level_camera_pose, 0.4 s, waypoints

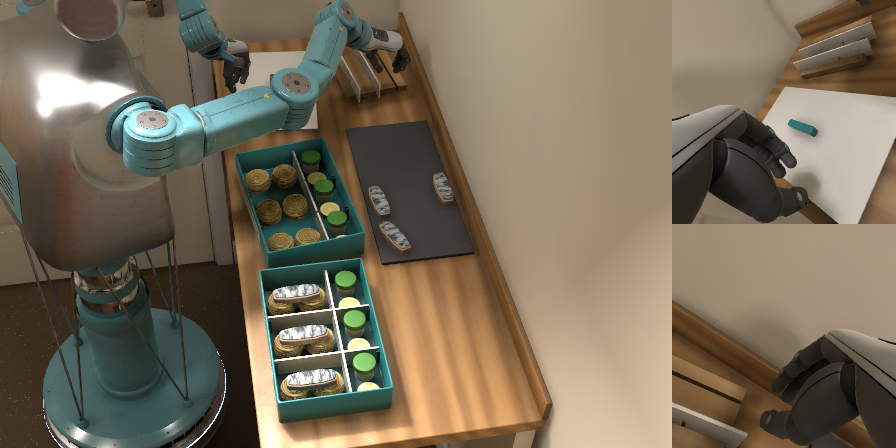R 122 1287 1772, 10 97 22, 98 -13 14, 21, tips 15 29 124, 21 65 125, 4 65 125. L -217 1268 1684, 0 100 0, -37 0 -93, 22, tips 15 -28 124, 21 -65 125, 4 -65 125. Base. Camera 1386, 0 71 70, 100 0 0
R530822693510597522598487514021t500500500i500500500m500500500 L446817671500600500463500407022t500500500i500500500m500500500 B500500500

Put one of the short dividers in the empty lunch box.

R530822693510597522598487514022t500499500 Lt500501500 B517497576
